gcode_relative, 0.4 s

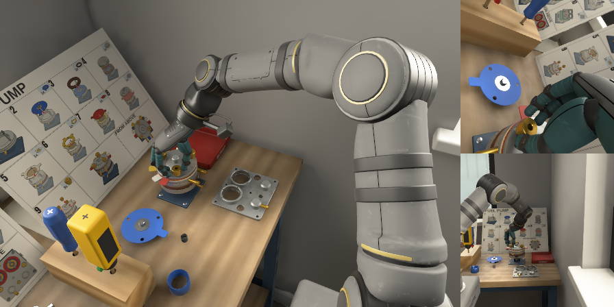R 480 -203 109, -1 0 -100, 74 67 0, 21, tips 12 22 105, 20 55 106, 4 55 105. Base. Camera 143 204 638, 33 -64 -69, -90 -43 -3

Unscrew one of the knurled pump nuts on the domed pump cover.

G91 G1 X-1.3 Y-0.4 Z-0.8 A-0.5 B0.4 C-40.2 S20.7
M100 (index) 0.0 1.3 0.0
